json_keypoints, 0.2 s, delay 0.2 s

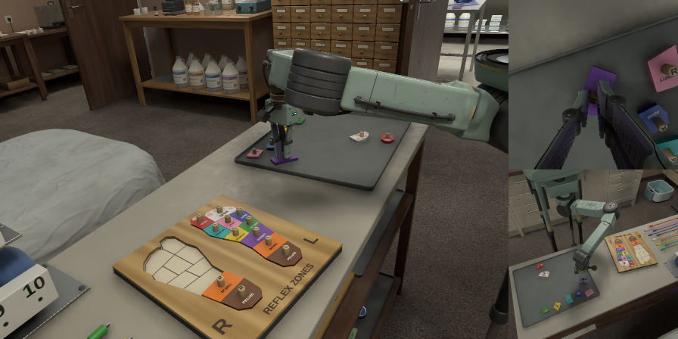R 710 -104 35, 0 0 -100, 93 -36 0, 10. Base. Camera 313 778 503, 43 -77 -47, -89 -46 -7
{"arm": {"points": [709.7, -104.2, 155.1, 696.0, -98.6, 35.1, 724.0, -109.5, 35.2]}, "base": [0.0, 0.0, 0.000]}

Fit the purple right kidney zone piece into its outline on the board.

{"arm": {"points": [709.4, -103.4, 163.2, 700.5, -99.7, 43.2, 719.1, -106.9, 43.2]}, "base": [-0.1, -0.1, 0.000]}
